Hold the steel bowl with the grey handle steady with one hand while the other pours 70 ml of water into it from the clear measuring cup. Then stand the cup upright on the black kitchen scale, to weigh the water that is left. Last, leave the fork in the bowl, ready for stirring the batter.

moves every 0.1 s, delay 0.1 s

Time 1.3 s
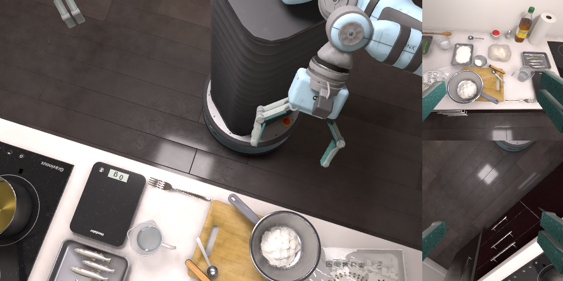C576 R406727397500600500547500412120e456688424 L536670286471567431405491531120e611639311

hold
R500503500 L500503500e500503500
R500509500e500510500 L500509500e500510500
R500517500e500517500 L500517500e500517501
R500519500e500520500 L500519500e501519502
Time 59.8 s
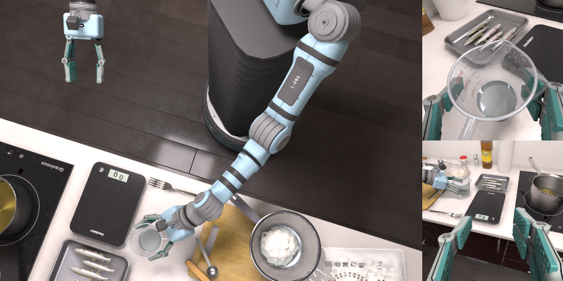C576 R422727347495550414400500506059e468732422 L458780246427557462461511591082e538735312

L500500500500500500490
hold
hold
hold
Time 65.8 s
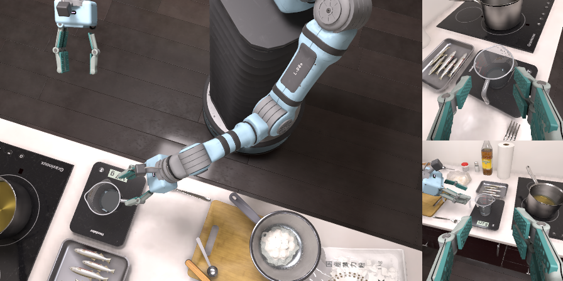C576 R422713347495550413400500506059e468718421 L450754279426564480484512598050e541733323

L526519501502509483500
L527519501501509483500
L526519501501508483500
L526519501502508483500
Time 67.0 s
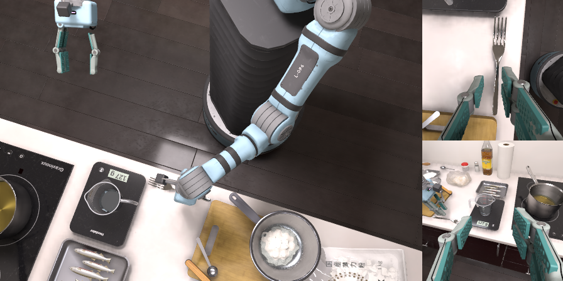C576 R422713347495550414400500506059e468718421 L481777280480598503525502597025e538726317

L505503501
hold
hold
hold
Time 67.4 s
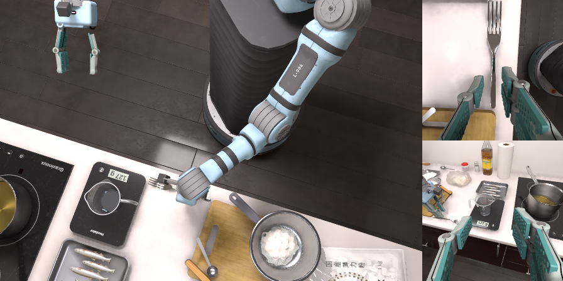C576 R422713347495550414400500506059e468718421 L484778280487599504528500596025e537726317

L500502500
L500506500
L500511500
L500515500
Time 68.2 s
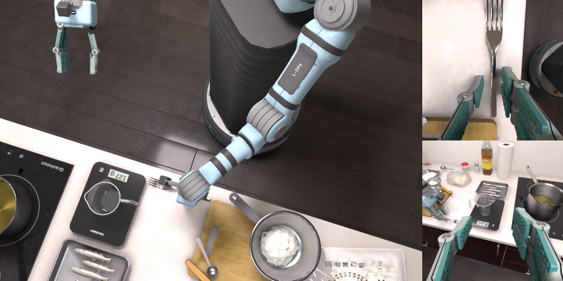C576 R422713347495550414400500506059e468718421 L484786280487599504529500596025e536726318

L500503500
L500501500
hold
hold
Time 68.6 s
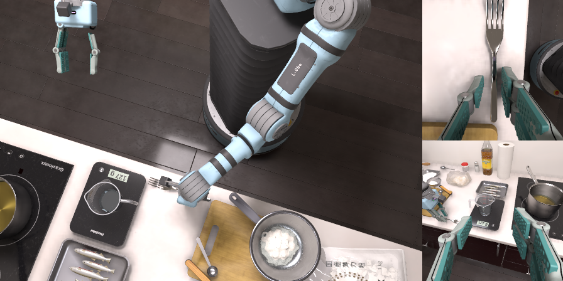C576 R422713347495550414400500506059e468718421 L484789280487599504529500596025e536726318

hold
L501501501500499500500
L501502501
L500502501
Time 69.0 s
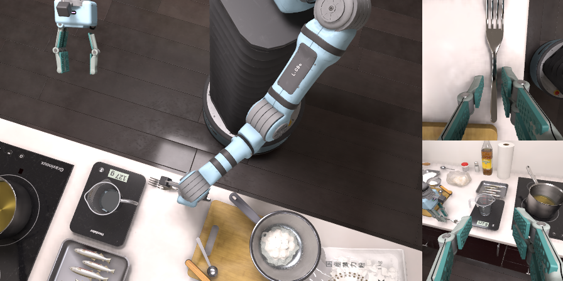C576 R422713347495550414400500506059e468718421 L484789280487599504528500596025e536726318

L500502501
L500502500
L500502500
L500502500
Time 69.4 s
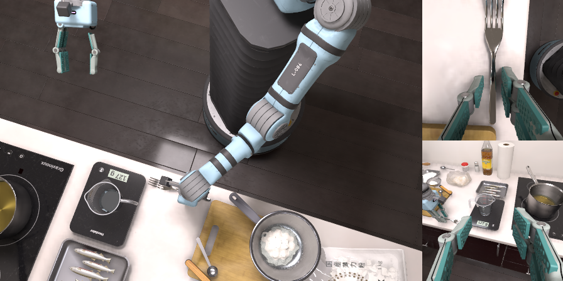C576 R422713347495550414400500506059e468718421 L484790280487599504528500596025e536726318

L500502500
L500500500500500500482
hold
hold
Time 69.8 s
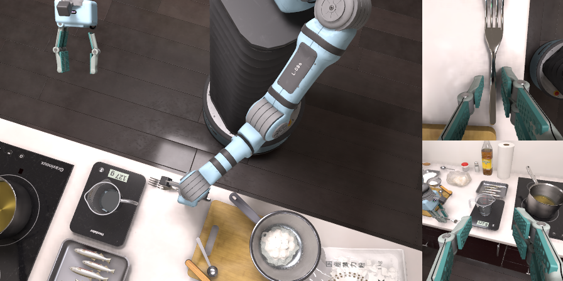C576 R422713347495550413400500506059e468718421 L484790280487599504528500596025e535726318

hold
hold
hold
L502495499500500500497
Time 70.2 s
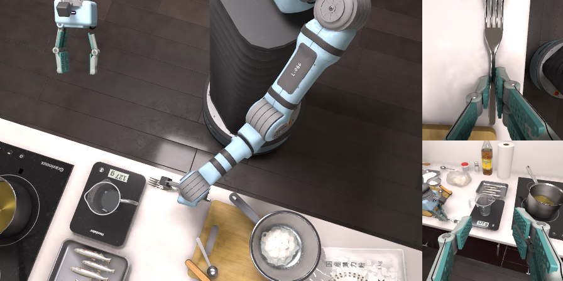C576 R422713347495550414400500506059e468718421 L484790280487599504528500596008e535726318

L503489498
L505481497
L507474496
L512467494
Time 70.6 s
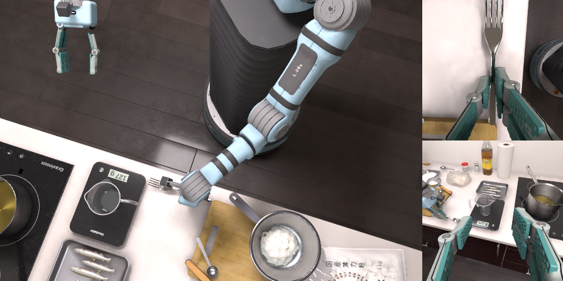C576 R422713347495550414400500506059e468718421 L485786279487599504528500596008e537727317

L516465491500502500500
L522467486500504499500
L529471482500507498500
L537475477499509496500
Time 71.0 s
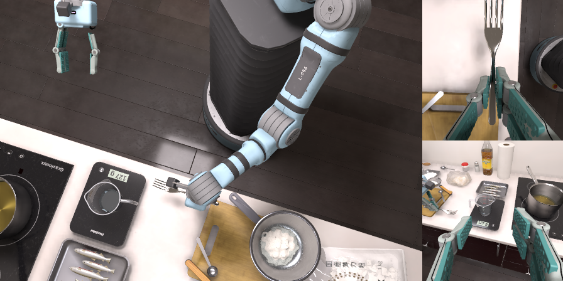C576 R422713347495550413400500506059e468718422 L491772275487599503530501595008e544726313

L543479473498511495500
L546481471497513495500
L547483471497513495500
L547485471498513495500
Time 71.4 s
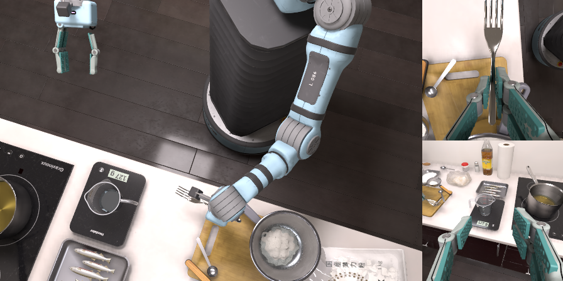C576 R422713347495550413400500506059e468718422 L508763265492600501545502589008e554721305

L549486470498513495500
L550489469497512496500
L549491470497512496500
L549493470497512495500
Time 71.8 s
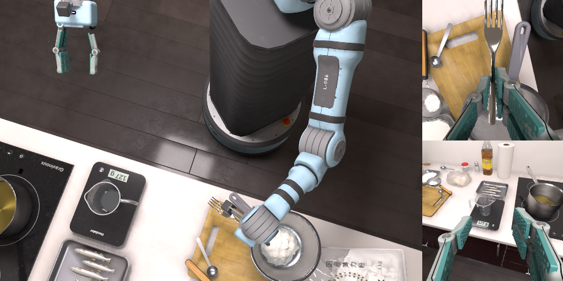C576 R422713347495550413400500506059e468718422 L528757253498600499560502580008e566714299

L549493470496512495500
L546496471496511495500
L543499474495510494500
L533506480492507493500
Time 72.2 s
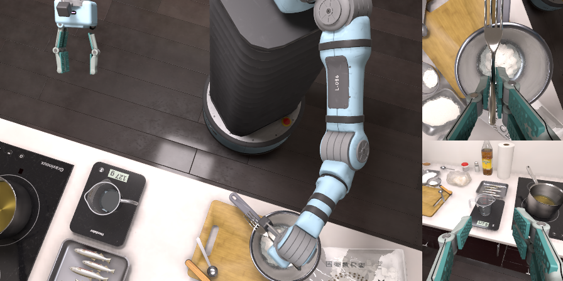C576 R422713347495550413400500506059e468718422 L550755239504600494574501567008e576705295

L523513485490505491500
L513522492488503490500
L505527497486502489500
L501528500487501490500
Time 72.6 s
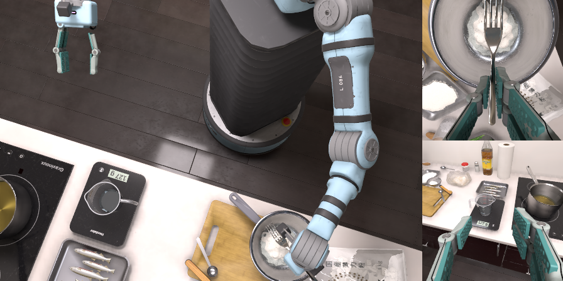C576 R422713347495550414400500506059e468718421 L558760234514597482579500562008e580708296

L499524501490500492500
L499519501493500495500
L499514501496500498500
L500509501
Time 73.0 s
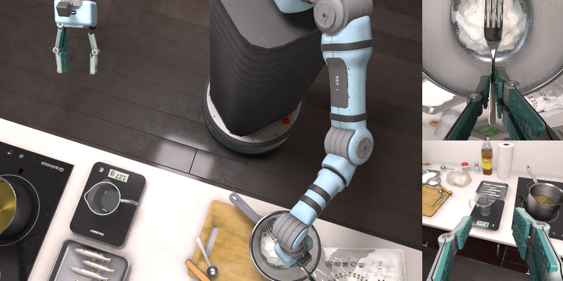C576 R422713347495550414400500506059e468718421 L559770234525591468579500561008e580716301

L500505500
hold
hold
hold
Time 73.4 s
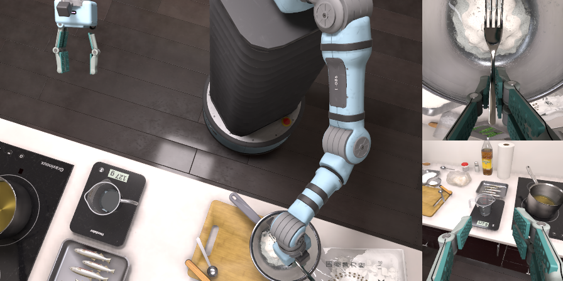C576 R422713347495550414400500506059e468718421 L559773234525591467579500561008e579717302

hold
hold
hold
L499500500499500499520
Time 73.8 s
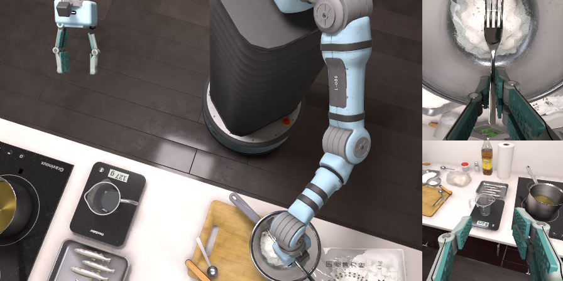C576 R422713347495550414400500506059e468718421 L559773234525591467579500561008e579717302

L498499500
L497496501
L497493503
L497487505
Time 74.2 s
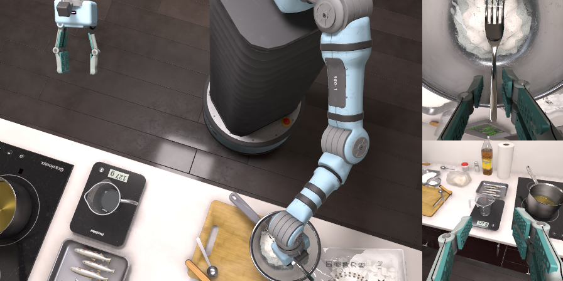C576 R422713347495550414400500506059e468718421 L558772234526591466579500561028e578718302

L495481508
L493474510
L492469512501500500532
L490465513
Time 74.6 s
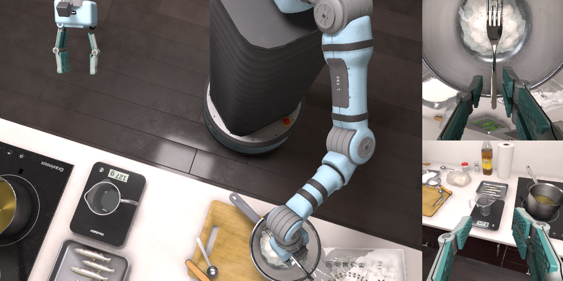C576 R422713347495550414400500506059e468718421 L555765237526590466579501561028e581715301

L490464513
L491466513
L492471511
L494478508
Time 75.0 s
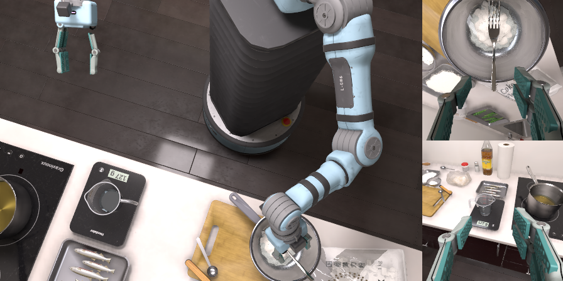C576 R422713347495550414400500506059e468718421 L551750242526590466579500561060e583711298

L497486505
L499493502500499499500
hold
hold
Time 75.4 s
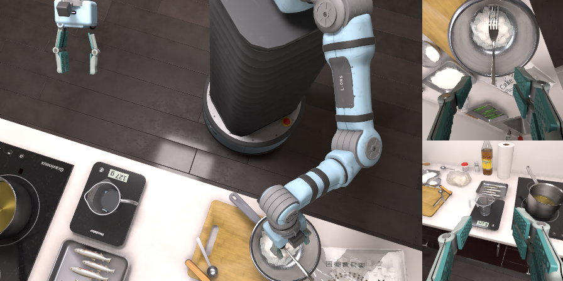C576 R422713347495550414400500506059e468718421 L550744244526590466579500561060e581709297

L500500501
hold
hold
hold
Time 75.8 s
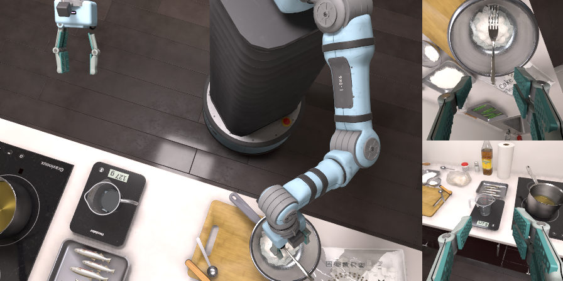C576 R422713347495550414400500506059e468718421 L550744245527590466579500562060e581709298

hold
hold
hold
hold
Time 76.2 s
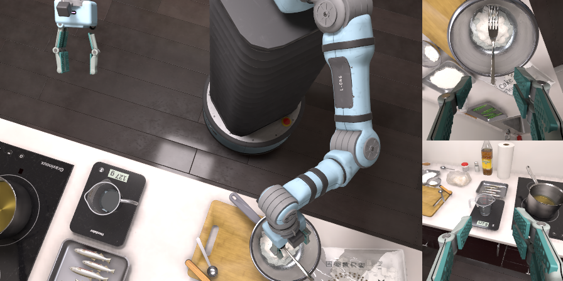C576 R422713347495550414400500506059e468718421 L550744245527590466579500562060e581709298

hold
hold
hold
hold
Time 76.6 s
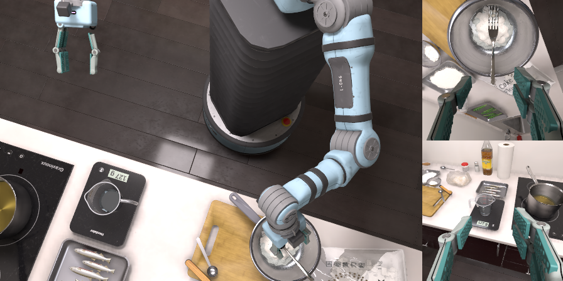C576 R422713347495550414400500506059e468718421 L550744245527590466579500562060e581709298

hold
hold
hold
hold
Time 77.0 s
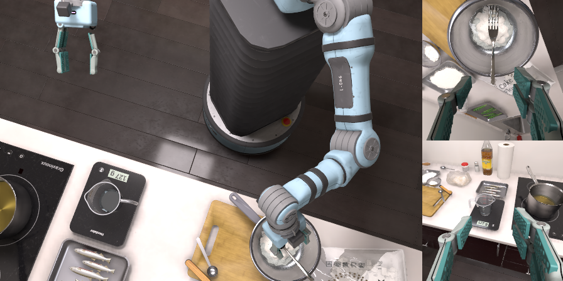C576 R422713347495550414400500506059e468718421 L550744245527590466579500562060e581709298

hold
hold
hold
hold
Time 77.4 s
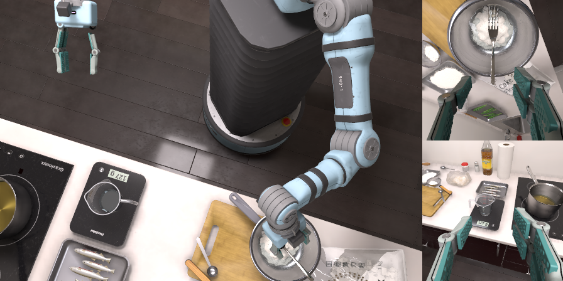C576 R422713347495550414400500506059e468718421 L550744245527590466579500562060e581709298

hold
hold
hold
hold
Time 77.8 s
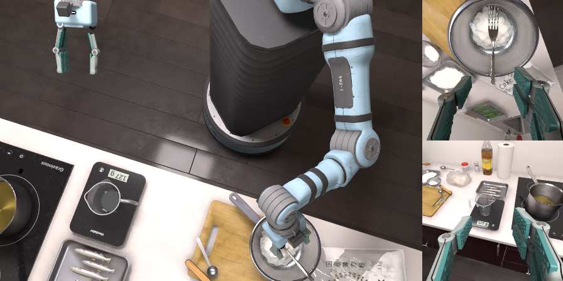C576 R422713347495550414400500506059e468718421 L550744245527590466579500562060e581709298

hold
hold
hold
hold
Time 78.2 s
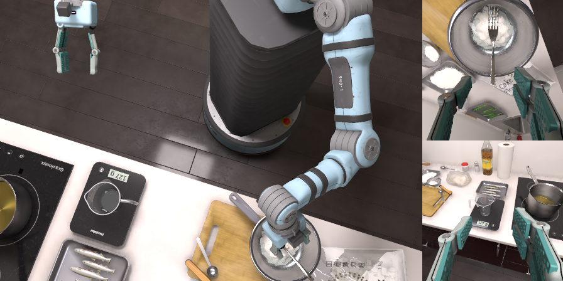C576 R422713347495550414400500506059e468718421 L550744245527590466579500562060e581709298

hold
hold
hold
hold
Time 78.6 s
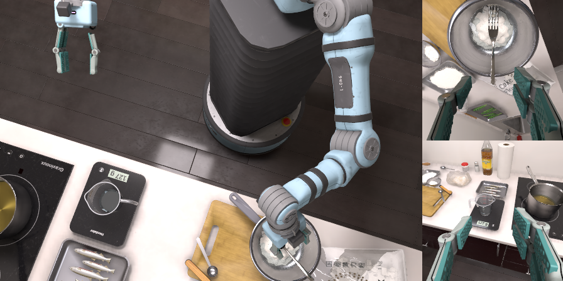C576 R422713347495550414400500506059e468718421 L550744245527590466579500562060e581709298

hold
hold
hold
hold
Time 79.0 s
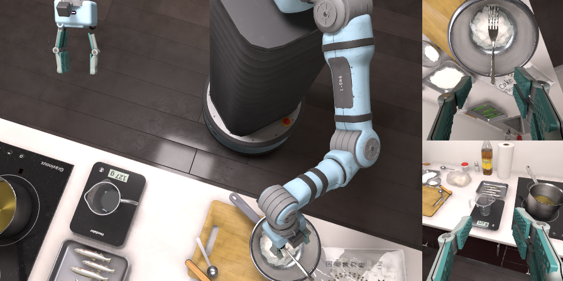C576 R422713347495550414400500506059e468718421 L550744245527590466579500562060e581709298

hold
hold
hold
hold
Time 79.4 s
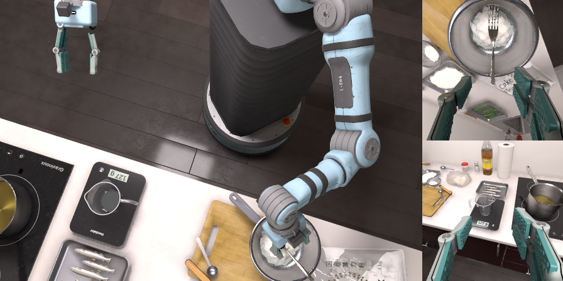C576 R422713347495550414400500506059e468718421 L550744245527590466579500562060e581709298

hold
hold
hold
hold
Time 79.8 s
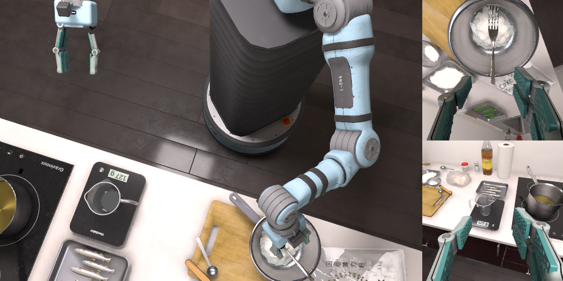C576 R422713347495550414400500506059e468718421 L550744245527590466579500562060e581709298

hold
hold
hold
hold
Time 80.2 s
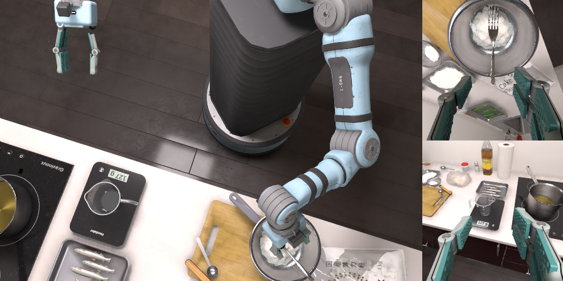C576 R422713347495550414400500506059e468718421 L550744245527590466579500562060e581709298

hold
hold
hold
hold
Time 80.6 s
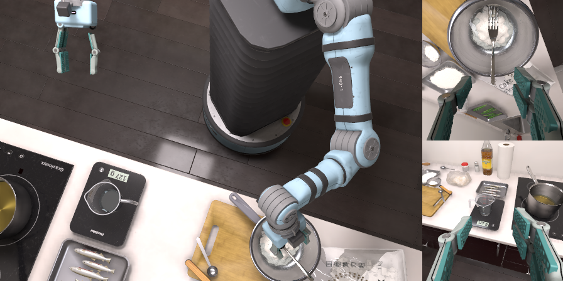C576 R422713347495550414400500506059e468718421 L550744245527590466579500562060e581709298

done
